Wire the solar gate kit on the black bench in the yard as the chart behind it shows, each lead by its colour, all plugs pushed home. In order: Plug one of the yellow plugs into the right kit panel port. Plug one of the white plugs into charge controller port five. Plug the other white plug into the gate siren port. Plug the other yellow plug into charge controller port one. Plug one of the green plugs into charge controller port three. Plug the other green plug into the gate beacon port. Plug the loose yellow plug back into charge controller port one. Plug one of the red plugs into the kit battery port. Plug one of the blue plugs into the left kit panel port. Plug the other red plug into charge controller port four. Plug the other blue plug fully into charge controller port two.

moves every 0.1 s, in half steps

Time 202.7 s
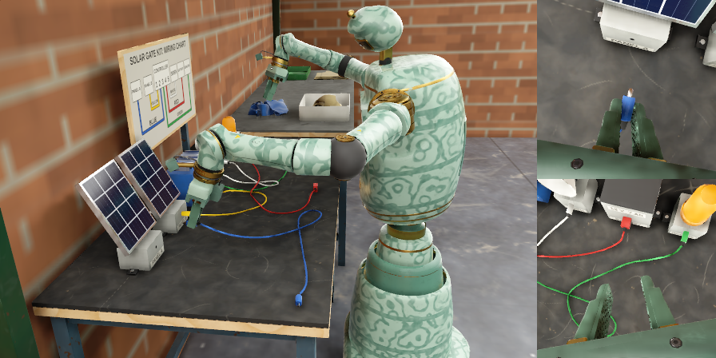C521 R498604718463592488468499595034e582579751 L452636513467594506516500599013e540586490

hold
hold
hold
hold
hold
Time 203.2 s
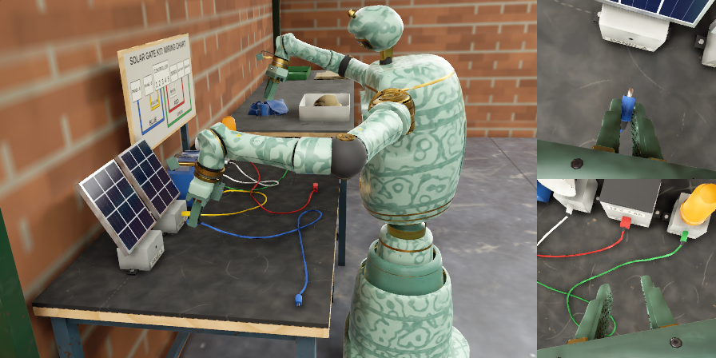C521 R498604719463592488468500595034e582579751 L453635513466594505516500599013e540586490

L480514505
L461532509
L450552510
L452562510500500502500
L459558508
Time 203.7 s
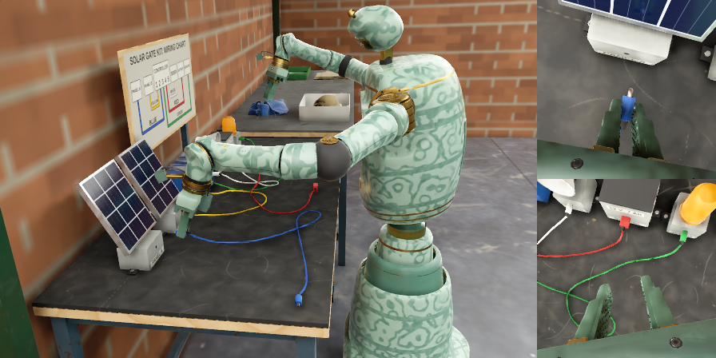C521 R498604719463592488468500595034e582579751 L443645515467594505516500599013e532590496

L470546505
L483524502
hold
L500498500
hold
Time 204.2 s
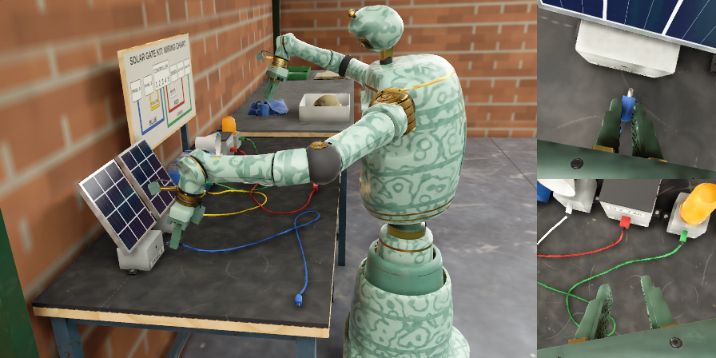C521 R498604719463592488468500595034e582579751 L439651516466594505516500599013e528593500

L498500500
L493500496
L485502492
L482502489
L482502491
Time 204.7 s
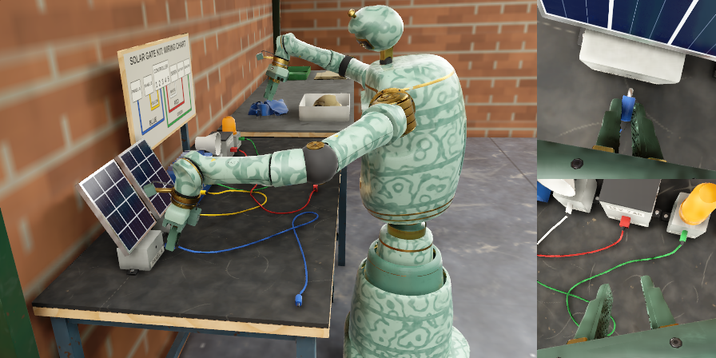C521 R498604719463592488468500595034e582579751 L437652515466594505516500599013e526594502

L485500494
L488500499
L487498501
L485498502
L485498502
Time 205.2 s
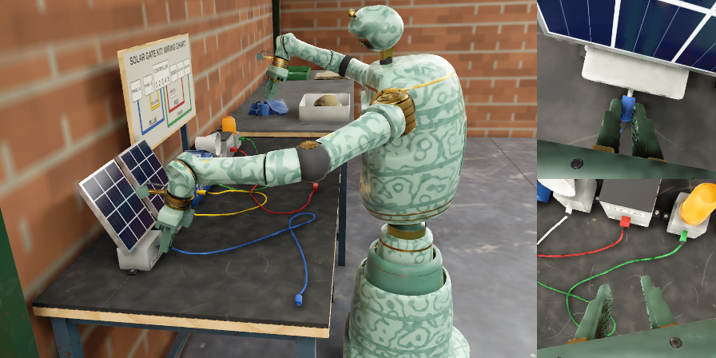C521 R498604719463592488468500595034e582579751 L433652514467594505516500599013e523594506

L483498504
L478498505
L476498504
L481498503
hold
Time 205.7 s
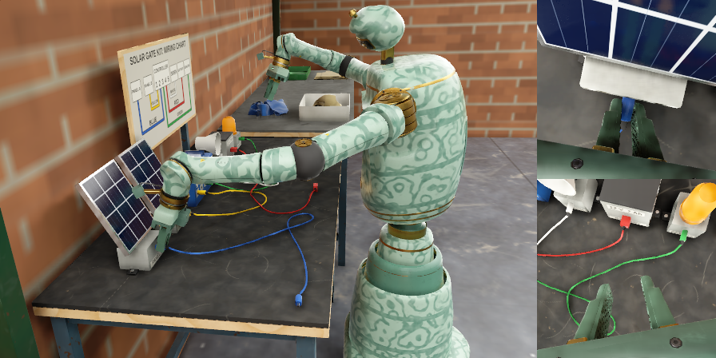C521 R499604719463592488468500595034e582579751 L431652514468595505516500599013e520595510

hold
hold
L494498500
L502498500
L504498501
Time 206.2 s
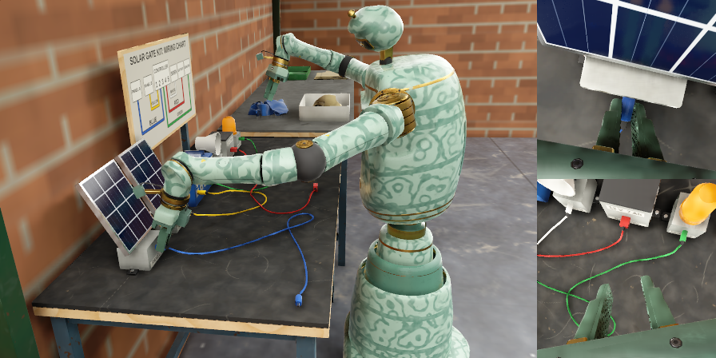C521 R498604719463592488468500595034e582579751 L431653514467594505516501599013e521594508

hold
hold
hold
L501498502502500500515
hold
hold
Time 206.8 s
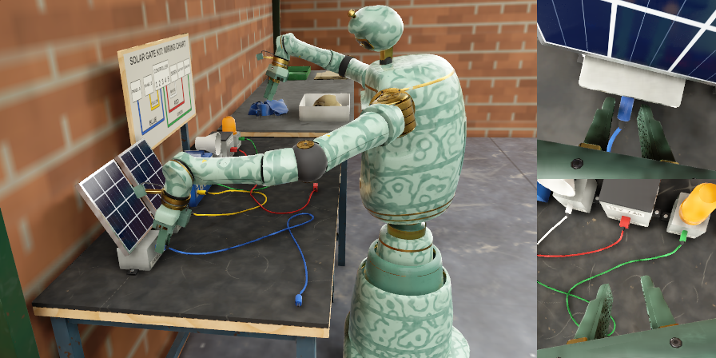C521 R498604719463592488468500595034e582579751 L431652515466594506516500599028e522595507

hold
hold
L502498499
hold
hold
hold
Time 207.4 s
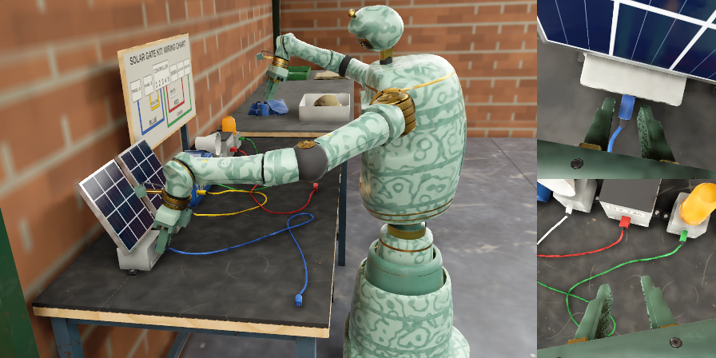C521 R498604719463592488468500595034e582579751 L431652514466594506516500599028e522595507

L518468501500502500500
L538438504498504500500
L563434528499514498500
L581452562500526494500e540472457
L588472582498534491500
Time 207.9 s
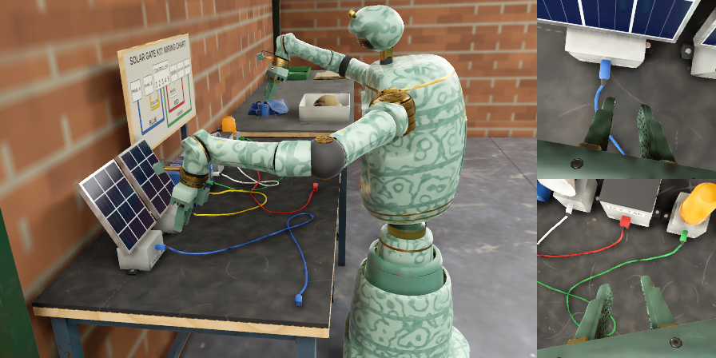C521 R498604719463592488468500595034e582579751 L445640523469595509528501596028e530589498

L590484593496538491500
L589488595496538491500
L591488596497540489500
L591488596497540489500
L589490595496538491500
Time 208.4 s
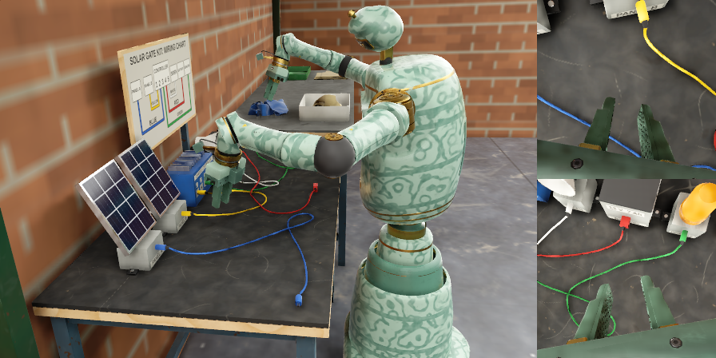C521 R498604719463592488468500595034e582579751 L468637548480597513559501581028e534587494

L589490597496538493500
L589492595494538492500
L589496595494538492500
L589500595494538492500
L589504597494538492500
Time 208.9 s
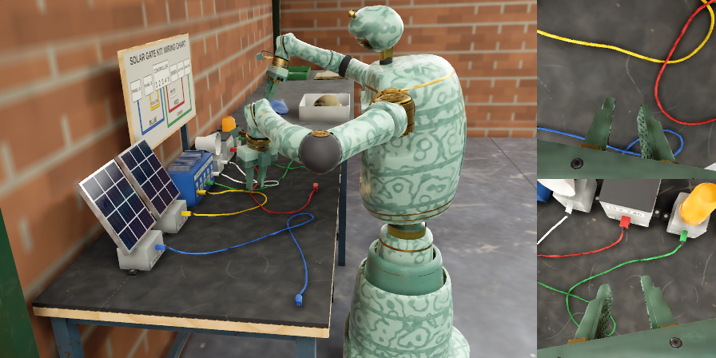C521 R498604719463592488468500595034e582579751 L491636572490599513583501556028e528587499

L589508595493538494500
L587510595491538494500
L587510595491538494500
L586510592493538496500
L586510592492538498500
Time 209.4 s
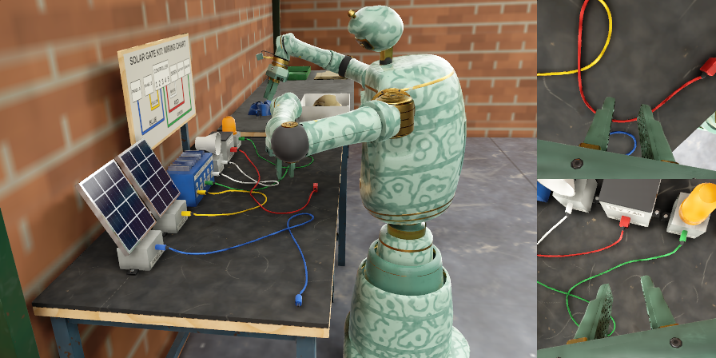C521 R498604719463592488468500595034e582579751 L513639597497600508597501525028e513586518

L586510592492536498500
L586512592492536498500
L581520587492536498500
L573530579494532499500
L558542562496524499500
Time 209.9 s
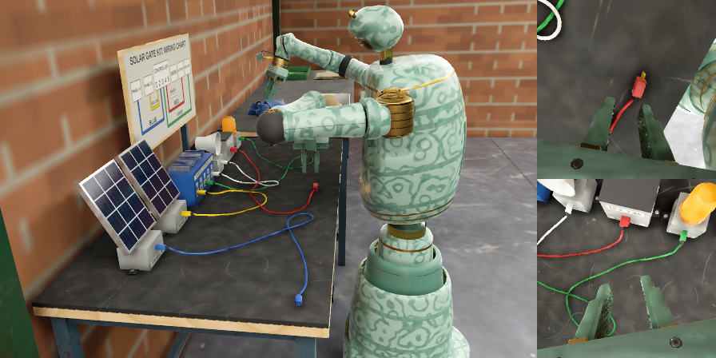C521 R498604719463592488468500595034e582579751 L534644620499600500600501494028e503586552

L539544543498516500500
L519528521
L508510508
hold
hold
hold
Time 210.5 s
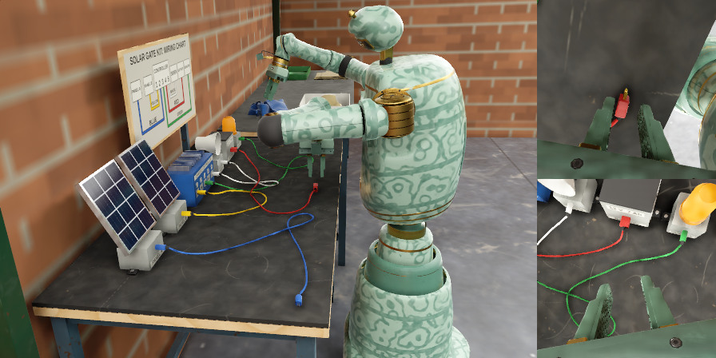C521 R498604719463592488468500595034e582579751 L537649624500600500599500489028e503590561

hold
L499500498
hold
hold
hold
L498516500500502500500
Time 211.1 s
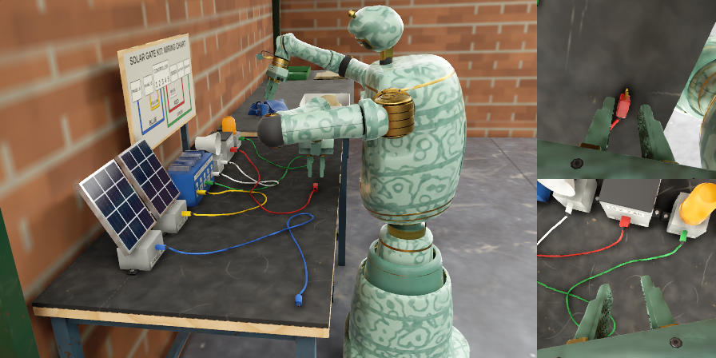C521 R498604719463592488468500595034e582579751 L537650624500600500599500489028e503591560

L498532501
L500538500e507540498
L500534500
L500528500
L500524500
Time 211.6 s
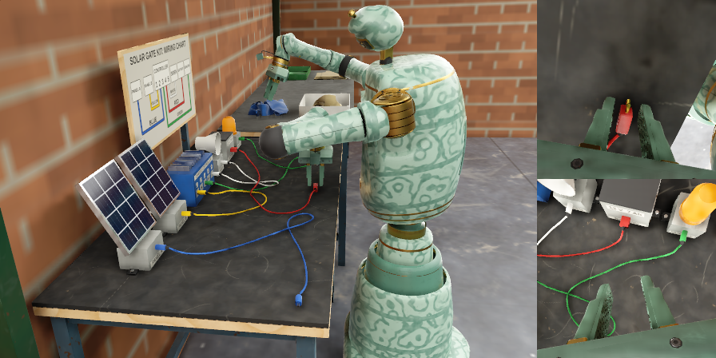C521 R498604719463592488468500595034e582579751 L537658624500600500599500488028e505599560

hold
L502504499
hold
L500500500
L500500500500500500472
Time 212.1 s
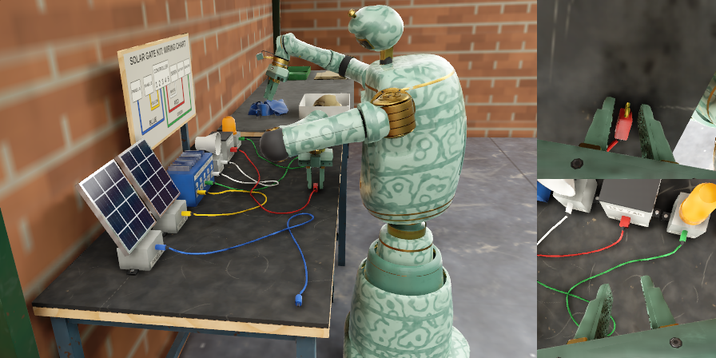C521 R498604719463592488468500595034e582579751 L537660624500600500599500488028e505600559

hold
hold
hold
R501500494498500500500 L500494500
R505502464490506498500 L501472496
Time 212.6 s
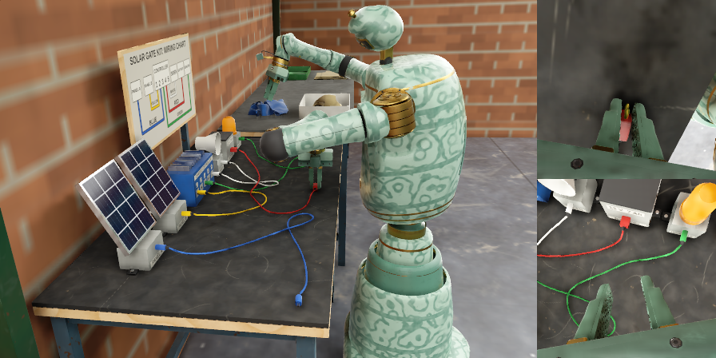C521 R498604719463592487468500595034e582579751 L537660624500600500599500488013e505600559

R508506430481512493500 L496446493500498498500
R511508400473518491500 L477428492499480489500
R511510385469520490500 L455424497500458477500e493450461
R511510377465520491500 L435436504505436466500e499472446
R511510377465520493500 L421452509508424461500e503494439
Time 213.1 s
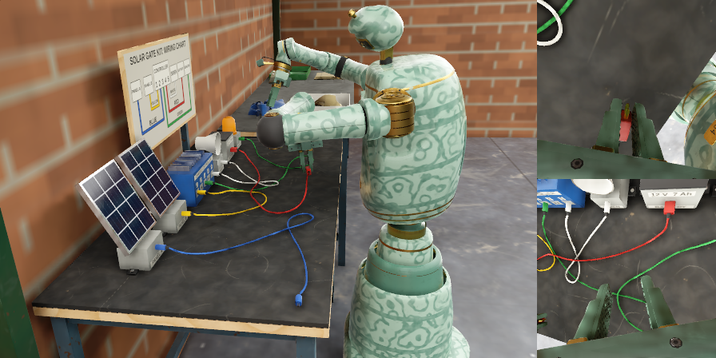C521 R501606694467590472484524596034e575580749 L528643623514599503598486515013e503588552

R513512375462520494500 L415462511514420460500
R513512377462520494500 L414466513520420464500
R513510377464520497500 L416466514527420468500
R513510377465520499500 L414466513530420471500
R513512375465520501500 L416468514533422475500
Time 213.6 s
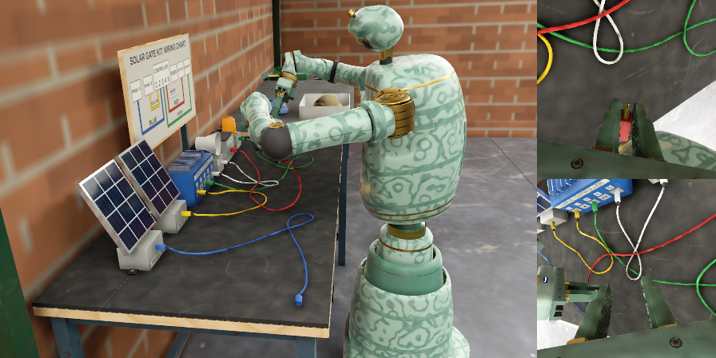C521 R504610662463579451503554584034e566583746 L505634627531587539554450568013e506592536

R508516378464518503500 L420468513536426482500
R495528391470514503500 L433474510532438490500
R483538407481510503500 L449480507524452494500
R475542430489506501500 L472488505515472498500
R476540450
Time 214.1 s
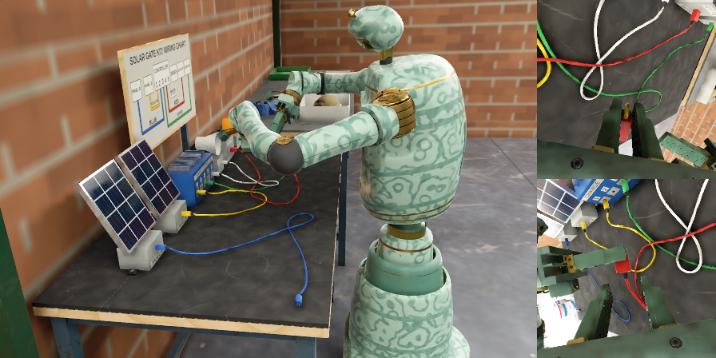C521 R502618635456567440512570570034e551593735 L489628629512571569512430570013e511597525

R484526475 L501498502
hold
hold
hold
hold
hold
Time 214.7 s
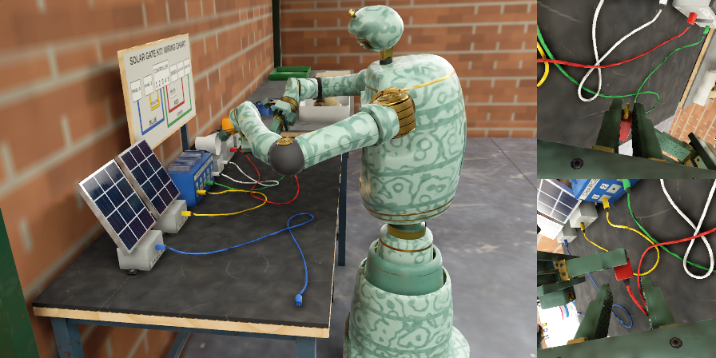C521 R500621632455566440512571570034e549596732 L489628629512571570512429570013e511597525

hold
R498498500 L504500501
hold
R500500498
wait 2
R494510490
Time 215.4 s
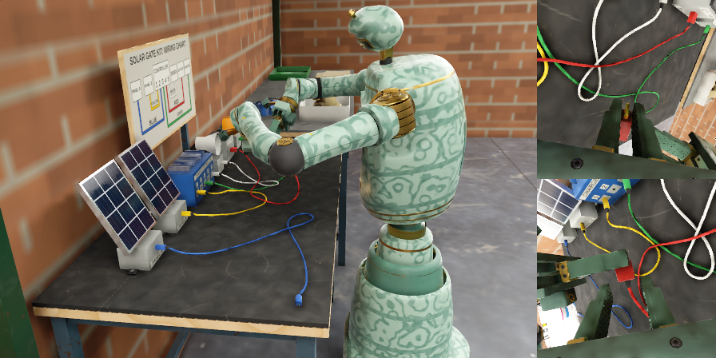C521 R500621631455566440512571570034e549596732 L490628629512571570512429570013e511598525

R487522480
R482526475
R483524477
R488520481
R491516485500500502500
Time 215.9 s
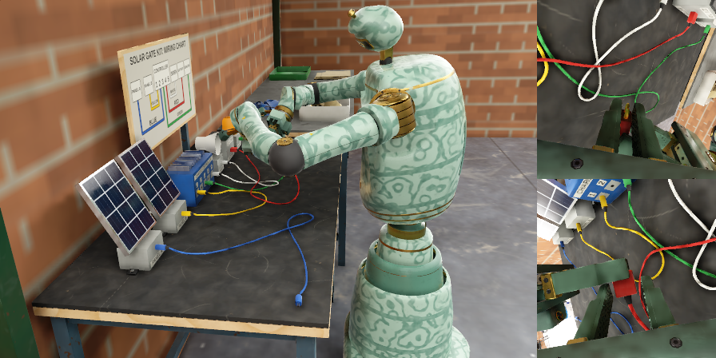C521 R495628626455566440512571570034e545601727 L490628629512571570512429570013e511598525

R496510491
hold
hold
hold
R500498500500500500466
hold
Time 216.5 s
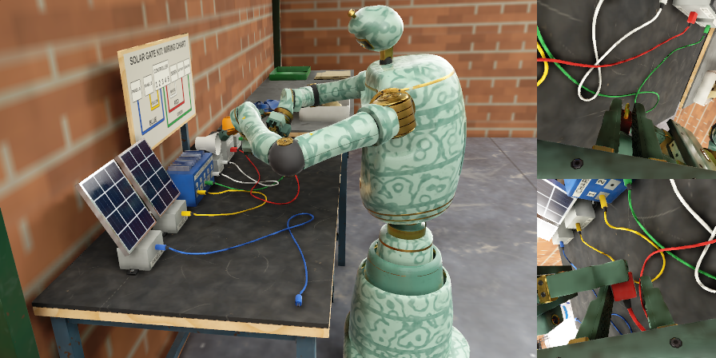C521 R495628625455566440512571569022e544602726 L490628629512571570512429570013e511598525

hold
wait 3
L500498498500500500515
hold
hold
hold
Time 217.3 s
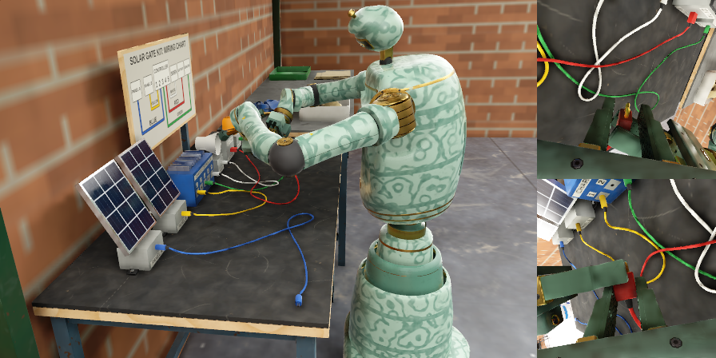C521 R495629625455566440512571569022e544602726 L490628629512571570512429570028e511598525

L497484487
L489460462
R492504500509500498500 L482442433495500503500
R475512502521500497500 L476438409488504507500
R452524502536500495500 L472446392480508513500
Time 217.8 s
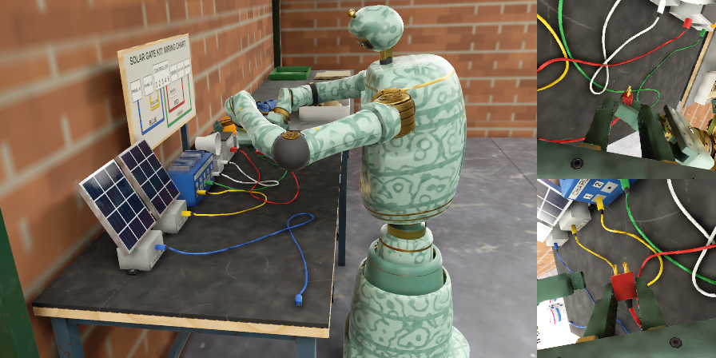C521 R492630625456571445512566574022e541600723 L486618616510574567514432572028e514591517

R431534505552500491500 L471460379472510520500
R414542507565500488500 L471472371466512526500
R403548508573500488500 L472476367463516530500
R407552509567502490500 L474478369465516530500
R417554510551502494500 L472478369468518535500
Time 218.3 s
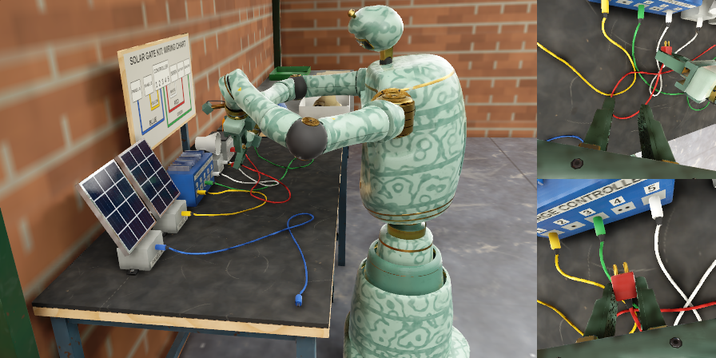C521 R470643627465593491516515598022e526588695 L478610583497590544536460584028e523580505

R433552510533500498500 L472478369470520538500
R453548507516500500500 L474478369472520538500
R474534506 L475478380474520537500
R489516503 L476480391479518534500
L484486424485514525500
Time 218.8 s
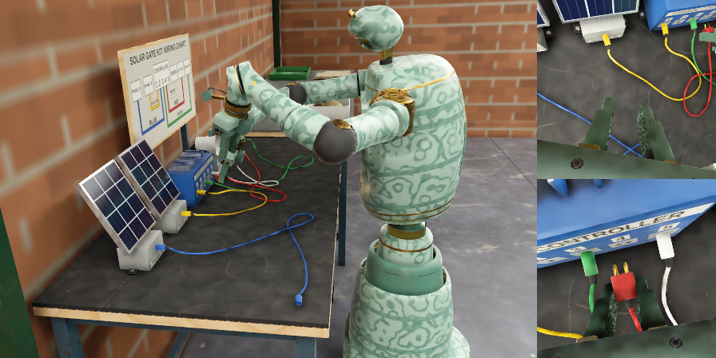C521 R459653628466594506516500599022e524592681 L471604551473593526558495581028e536579492

L494494466
L498498491
L500500500498500500500
hold
hold
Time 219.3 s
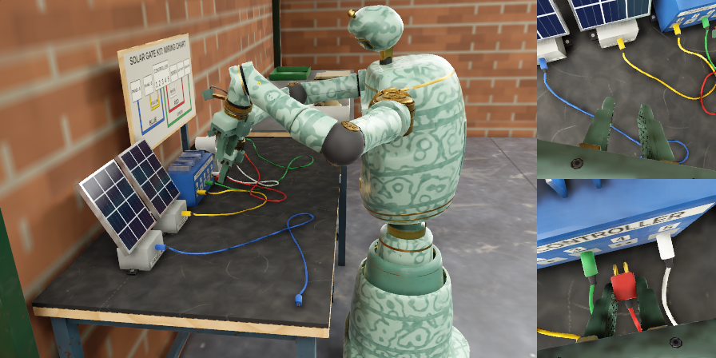C521 R459653628466594506516500599022e524592681 L470604547469592524561500579028e539580491

hold
R495502505499500498500
R491504510498500493500
R489504512498500493500
R489504512500500494500
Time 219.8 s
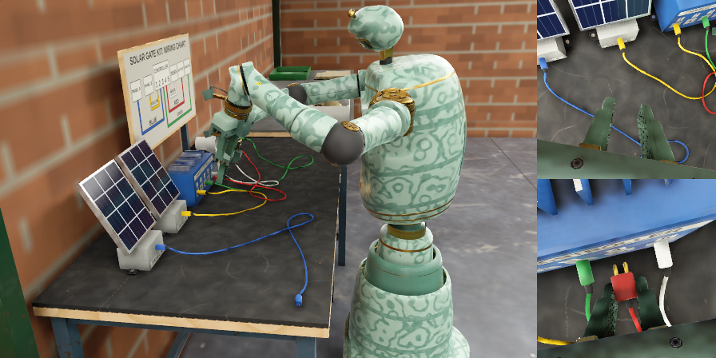C521 R457654630470595504516501599022e524593680 L470604547469592524561500579028e539580491

R490502508
R489498503
R487498503
R484498504
R483498504
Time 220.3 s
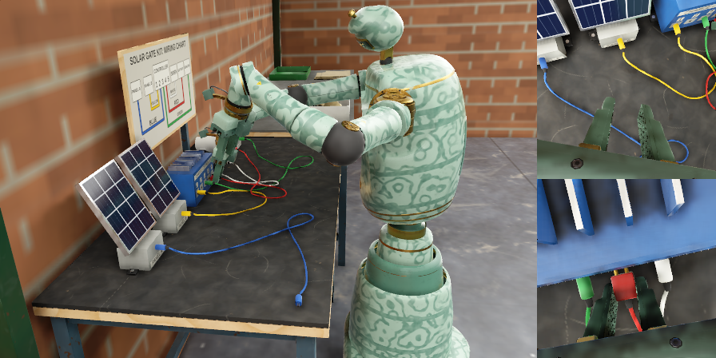C521 R453654631472596504516500599022e524593676 L471604547469592524561500579028e539580491

R481500503
R478500505
R474500506
R476500504
hold
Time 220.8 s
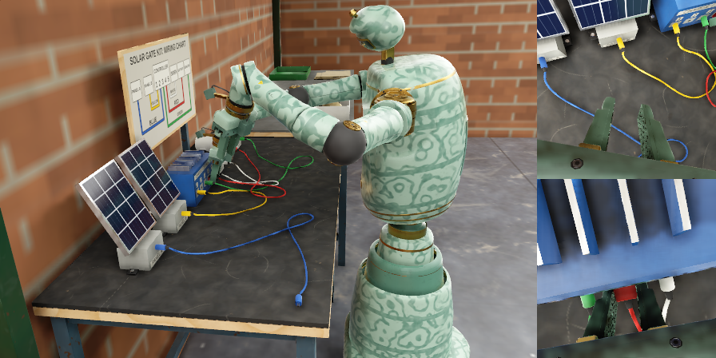C521 R451654631473596505516500599022e524594672 L471603547469592524561500579028e539580491

R483498504
hold
hold
R491498502
R502498500
hold
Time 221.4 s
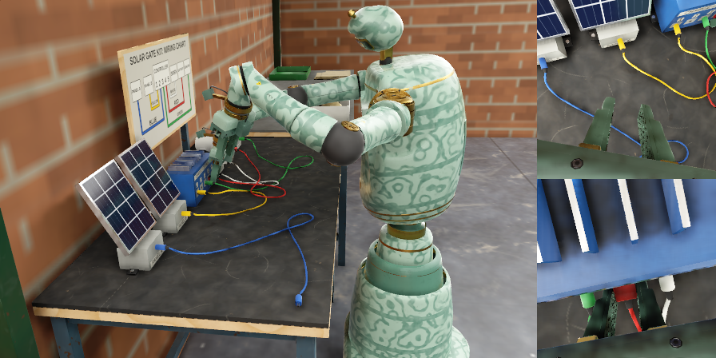C521 R451654631471596505516500599022e524594674 L470604547469592524561500579028e539580491

R502498499
hold
hold
R502498499500500500512
hold
hold
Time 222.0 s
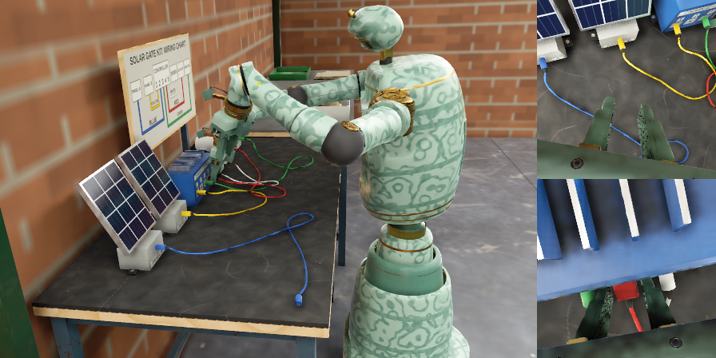C521 R452654631471596505516500599034e524594674 L470604547469592524561500579028e539580491

hold
hold
hold
R504462507500498500500
R510426517e496456538
R526416550500492502500
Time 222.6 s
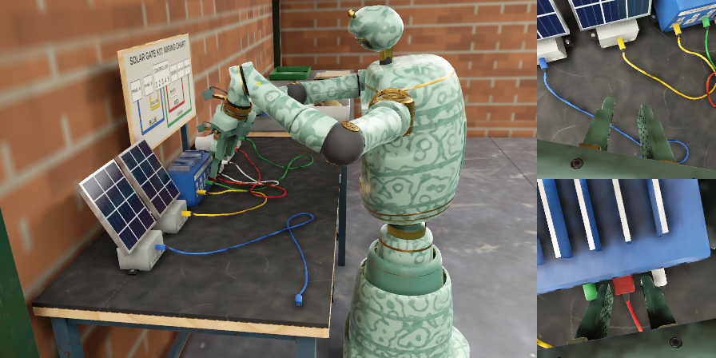C521 R452647633471596504515500599034e523589678 L470604547469592524561500579028e539580491

R545428582500486502500
R556440605500484502500
R557448608501484502500
R559452608501484502500
R559452608500484502500
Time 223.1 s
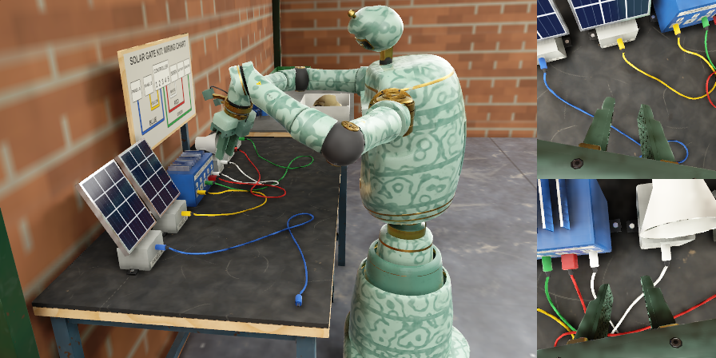C521 R466631658467594500502500600034e532582712 L470604547469592524561500579028e539580491

R560450612500482502500
R559452610501482502500
R559452610501484502500
R559452608500484502500
R559452608500482502500
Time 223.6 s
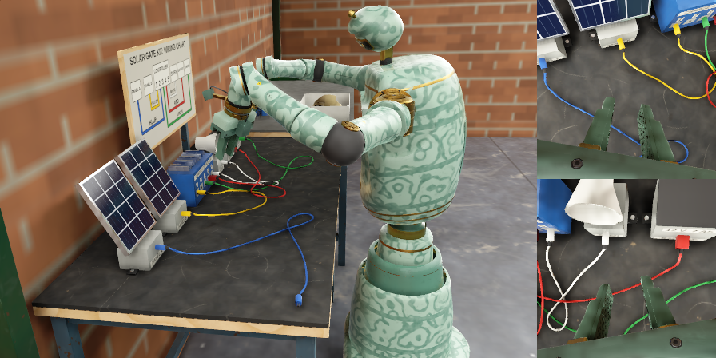C521 R480619686464593495486500599034e553579738 L470604547469592524561500579028e539580491

R560452610500482502500
R559452610500484502500
R557454608500484502500
R552458596500484502500
R546464580500488502500
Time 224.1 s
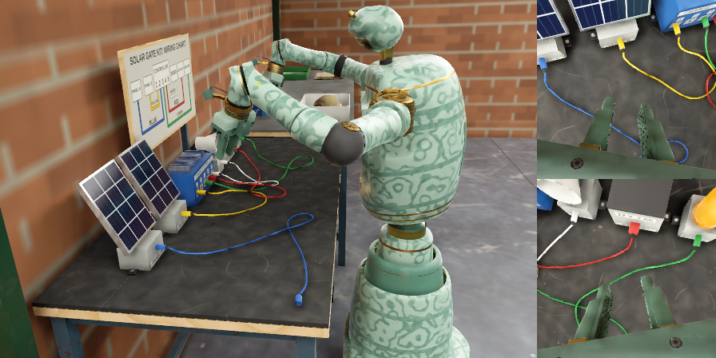C521 R495607714463592488471501596034e578579750 L470604547469592524561500579028e539580491

R527478548502492500500
R510492517
hold
R500498500
hold
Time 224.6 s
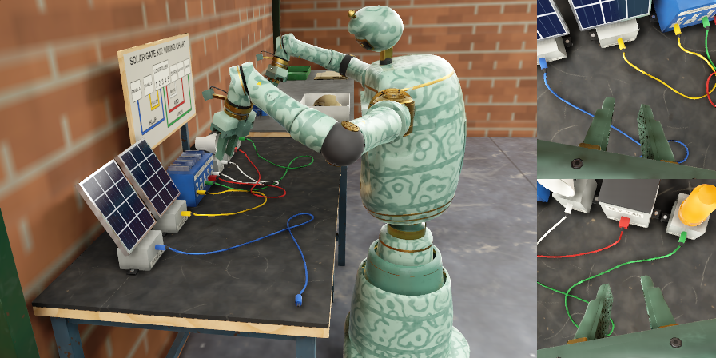C521 R498604720463592487468500595034e582578751 L470604547469592524561500579028e539580491

B497496500
B490488500
R503500503 B483480500
B478473500
B473467500
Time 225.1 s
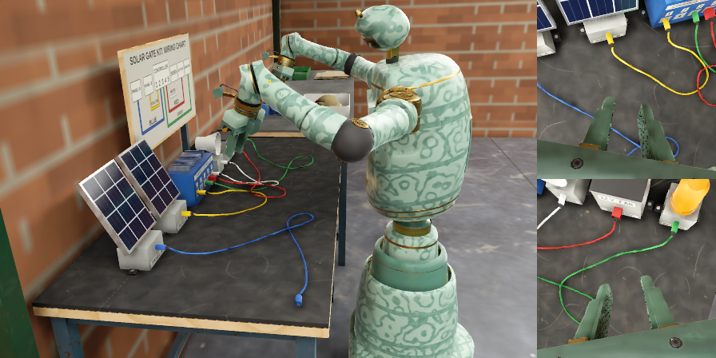C521 R506604727463592488468500595034e590578758 L478604553469592524561500579028e546580497

B471465501
B470464500
B472465500
B475469500
B480476500
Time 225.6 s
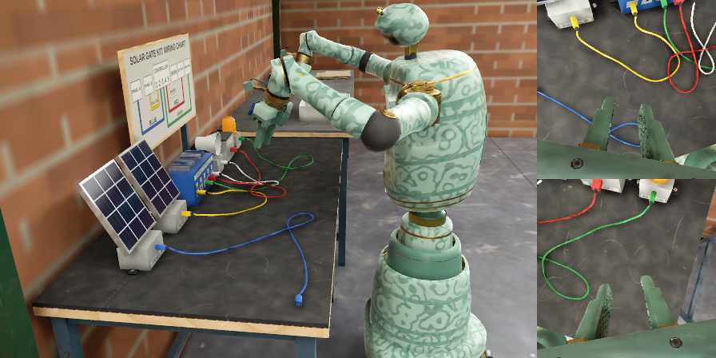C521 R523604742463592487468500595034e607578773 L496603569469592523561500579028e564580512

B485483500
B493491500
hold
hold
hold
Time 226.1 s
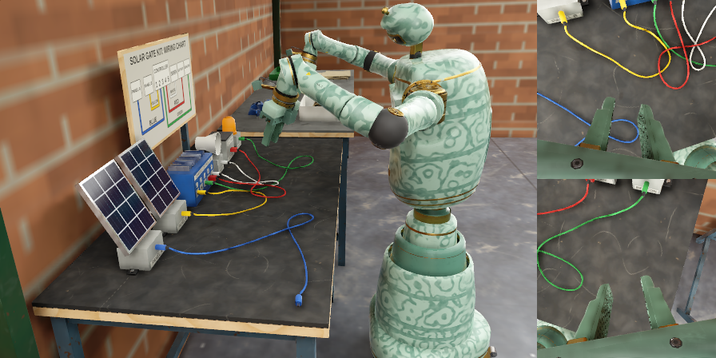C521 R527604746463592488468500595034e612578777 L500604572469592524561500579028e568580516

hold
hold
hold
L506514462500480500500
L511528424500458500500
